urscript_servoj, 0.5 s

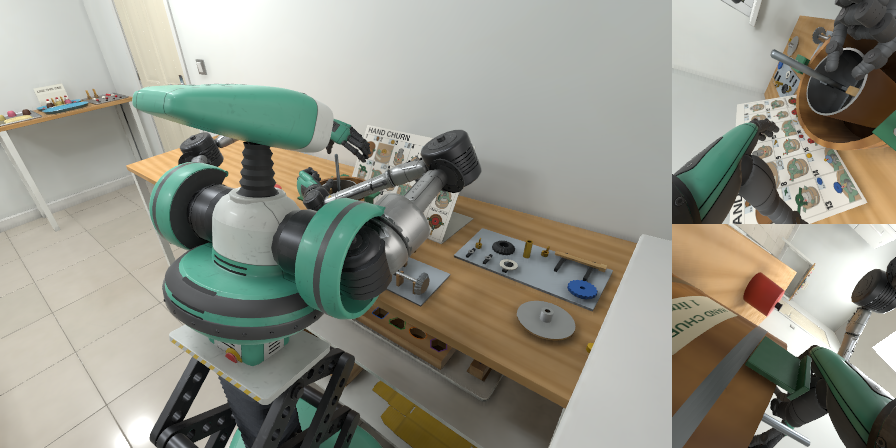R joints 122 14 -113 128 -4 -68 27, 464 149 208, 99 10 -7, -10 99 -1, 15, tips 15 26 124, 15 68 126, 7 44 71, -10 40 65, -22 40 58. L joints 108 53 -79 86 113 -66 -71, 626 172 224, 45 -3 -89, 7 100 0, 96, tips 15 26 115, 21 -119 116, 4 -120 117, -13 -120 113, -27 -114 95. Torso joints 153. Base. Camera -322 -496 669, 67 53 -52, 57 -82 -9
servoj([2.1255, 0.2392, -1.9696, 2.2416, -0.0614, -1.1924, 0.4727]) # right
rq_move(216) # right
set_thumb([0.015, 0.026, 0.124]) # right
set_index([0.015, 0.068, 0.126]) # right
set_middle([0.007, 0.044, 0.071]) # right
set_ring([-0.010, 0.040, 0.065]) # right
set_little([-0.022, 0.040, 0.058]) # right
servoj([1.8927, 0.9180, -1.3727, 1.5083, 1.9773, -1.1453, -1.2370]) # left
rq_move(0) # left
set_thumb([0.015, 0.026, 0.115]) # left
set_index([0.021, -0.119, 0.116]) # left
set_middle([0.004, -0.120, 0.117]) # left
set_ring([-0.013, -0.120, 0.113]) # left
set_little([-0.027, -0.114, 0.095]) # left
set_torso([0.153])
set_base([0.000, 0.000, 0.0000])

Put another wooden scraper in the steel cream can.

servoj([2.2092, 0.3772, -1.8641, 2.4188, 0.1951, -1.2932, 0.4278]) # right
rq_move(211) # right
set_thumb([0.015, 0.025, 0.124]) # right
set_index([0.015, 0.069, 0.126]) # right
set_middle([0.007, 0.044, 0.074]) # right
set_ring([-0.010, 0.041, 0.066]) # right
set_little([-0.021, 0.039, 0.060]) # right
servoj([1.8970, 0.9173, -1.3709, 1.5087, 1.9768, -1.1484, -1.2341]) # left
set_thumb([0.015, 0.027, 0.115]) # left
set_little([-0.028, -0.116, 0.093]) # left
set_torso([0.152])
set_base([0.000, 0.000, -0.0003])
